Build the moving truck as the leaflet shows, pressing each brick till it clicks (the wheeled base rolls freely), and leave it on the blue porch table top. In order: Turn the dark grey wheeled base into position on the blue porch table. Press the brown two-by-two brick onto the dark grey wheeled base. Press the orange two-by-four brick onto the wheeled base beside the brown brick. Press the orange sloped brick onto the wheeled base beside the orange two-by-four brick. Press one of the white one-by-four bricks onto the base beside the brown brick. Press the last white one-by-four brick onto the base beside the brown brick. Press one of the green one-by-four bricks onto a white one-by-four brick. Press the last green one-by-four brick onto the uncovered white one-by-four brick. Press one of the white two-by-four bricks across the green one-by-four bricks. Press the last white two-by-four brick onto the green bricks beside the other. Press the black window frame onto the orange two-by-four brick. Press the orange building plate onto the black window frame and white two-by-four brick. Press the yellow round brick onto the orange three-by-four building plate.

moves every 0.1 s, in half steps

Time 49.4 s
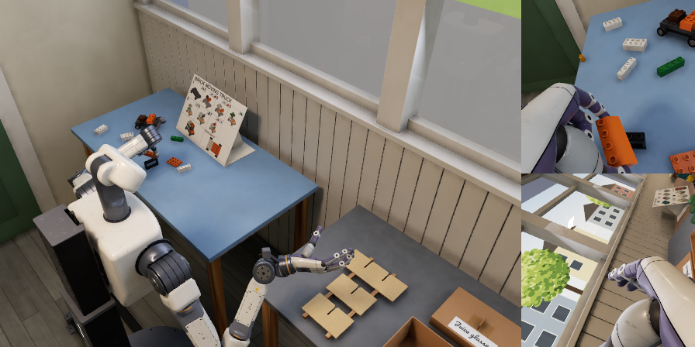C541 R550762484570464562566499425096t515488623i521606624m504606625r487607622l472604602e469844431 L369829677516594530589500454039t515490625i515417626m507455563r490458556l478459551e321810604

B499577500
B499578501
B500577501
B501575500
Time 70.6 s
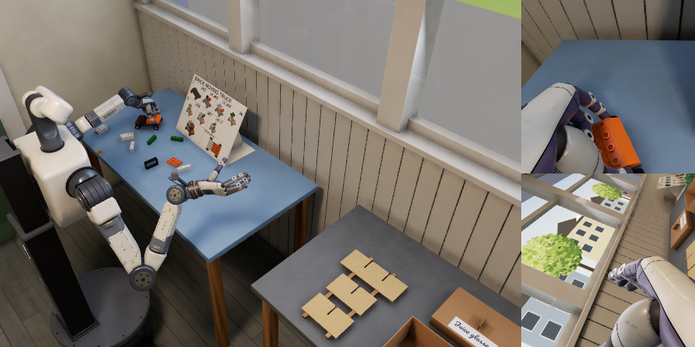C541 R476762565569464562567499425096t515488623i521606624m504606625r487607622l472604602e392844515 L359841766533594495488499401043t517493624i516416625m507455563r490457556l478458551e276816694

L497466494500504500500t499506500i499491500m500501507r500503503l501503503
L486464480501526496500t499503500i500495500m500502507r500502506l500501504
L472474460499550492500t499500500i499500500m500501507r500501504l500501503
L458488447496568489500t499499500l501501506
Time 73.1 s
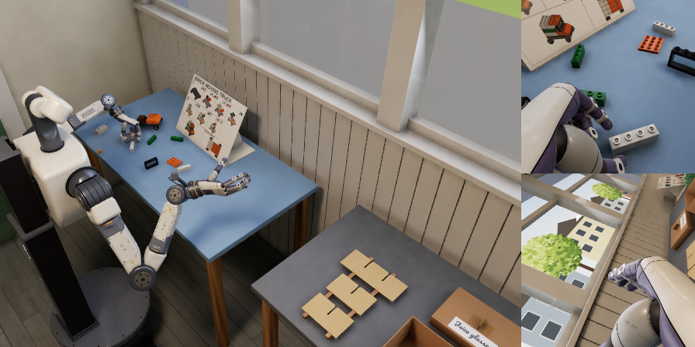C541 R476762565569464562567499425096t515488623i521606624m504606625r487607622l472604602e392844515 L337848723506585447401500489020t515478625i515431626m507456575r490460566l479461559e256817689

L502514498t500498499i501505499m500500499
Lt500493498i501509498m500500497r500500498l500499498
Lt500499500i500502500m499500500r500500501l500500501
Lt500495499i500504499m499500500r500500499l500500499
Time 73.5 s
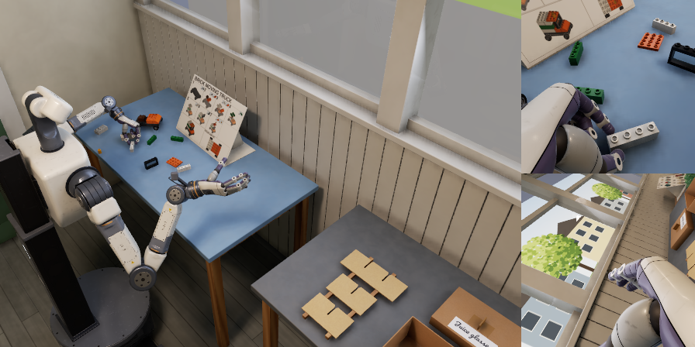C541 R476762565569464562567499425096t515488623i521606624m504606625r487607622l472604602e392844515 L337850723506584447401500488009t515472623i516439624m507456573r490460565l479461558e256817688

Lt501493499i501506499m500500497r500500497l500500498
Lt500500501i500496501m500500501r500500501l500500501
Li500498501r500500502
Lt500501500i500501500m500500502r500500502l500500502
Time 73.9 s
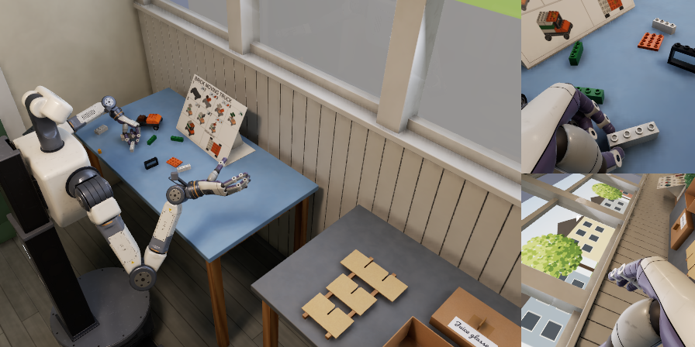C541 R476762565569464562567499425096t515488623i521606624m504606625r487607622l472604602e392844515 L337849723506585447401500488009t515471624i516437625m506456574r490460566l479461559e256817688

Lt501492498i501509498m500500498r500499498l500499498
Lt500494500i500503500m500500501r499500500l501500500
Lt499501501i499498501m500500501r500500501
Lt500498499i500502499m500500501r500500501l500500501
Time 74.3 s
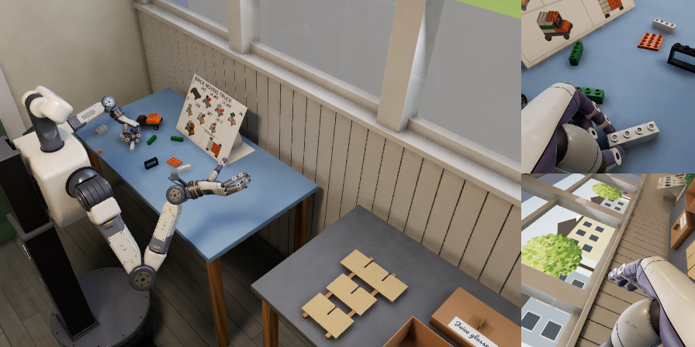C541 R476762565569464562567499425096t515488623i521606624m504606625r487607622l472604602e392844515 L337849723506585447401500488005t515468625i516440625m506456574r490460566l479461559e256817688

Lt500494498i501508497m500500497r500500497l500500498
Lt501490497i502510497
Lm500500497r500500497l501500497
Lt501490497m500500497r500500497l501499497
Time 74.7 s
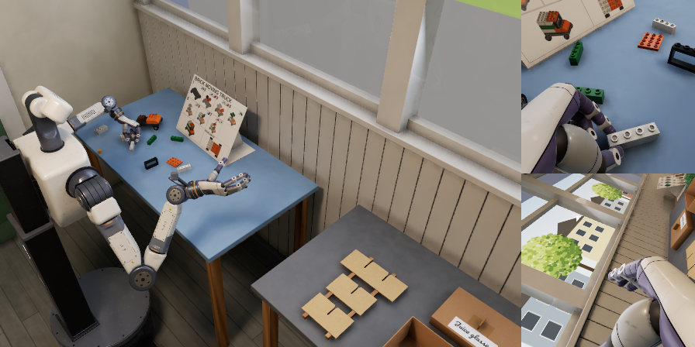C541 R476762565569464562567499425096t515488623i521606624m504606625r487607622l472604602e392844515 L337849723506585447401500488004t515468624i516442625m506456571r490460563l479461557e256817688

L498490500t501490497i501509497m500500497
L499474504m500500497r500500497l500500498
L498454521500486500500m500500497r500499497l500500498
L494440546500460500500
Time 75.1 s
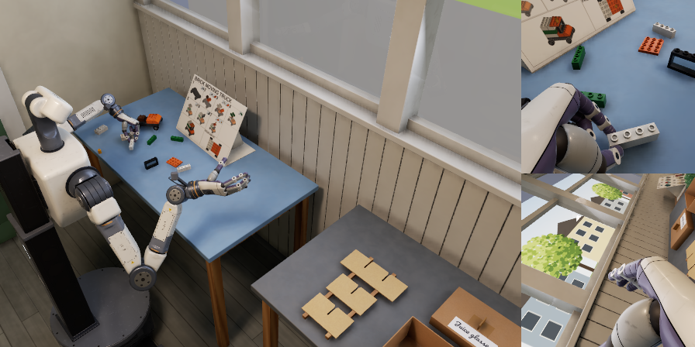C541 R476762565569464562567499425096t515488623i521606624m504606625r487607622l472604602e392844515 L337845724507585447401500486004t515467624i516441625m506456568r490460559l479460554e255816689

L489438573500436500500m500500497r500499497l500499498
L486450588500424500500
L488464598500418500500m500500497r500499498l500499498
L490476599500416500500
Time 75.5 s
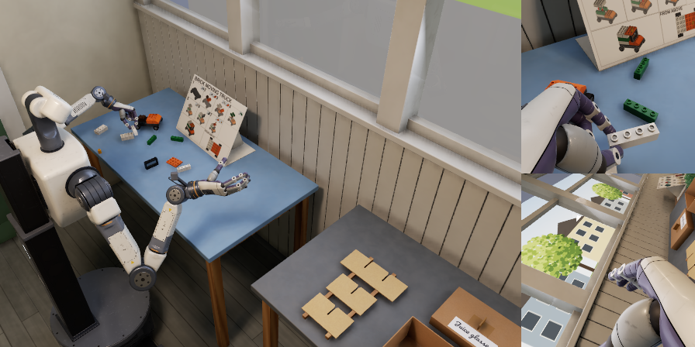C541 R476762565569464562567499425096t515488623i521606624m504606625r487607622l472604602e392844515 L336835740530584456418499443004t515467624i516441625m507456564r490459557l478459552e248811689

L490482601500416500500
L489488604500418498500m500499499r499498499l500499499
L488494602500420500500
L491500595500424500500
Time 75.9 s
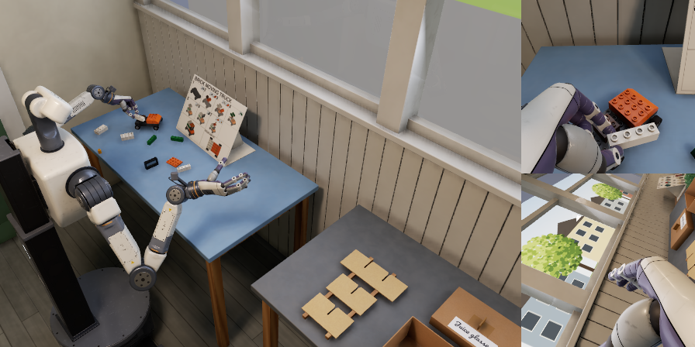C541 R476762565569464562567499425096t515488623i521606624m504606625r487607622l472604602e392844515 L335832761549584477459499409004t515467624i516441625m507455563r490457556l478458551e247809689

L494504580500438500500
L497506560502456500500
L498506535502476502500
L501506514
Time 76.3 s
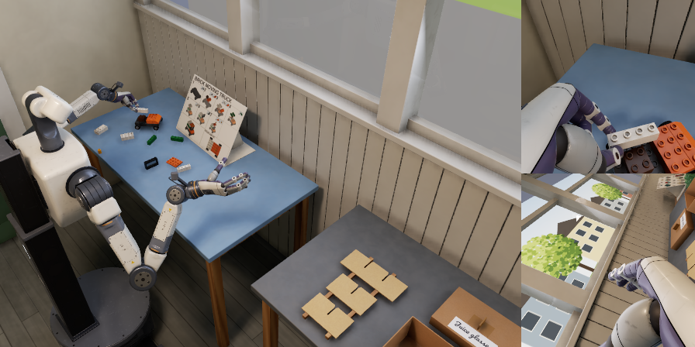C541 R476762565569464562567499425096t515488623i521606624m504606625r487607622l472604602e392844515 L334833774554584494490499400004t515467624i516441625m507455563r490457555l478458550e252810691

L501502504500496500500
hold
hold
L498506498502494502500
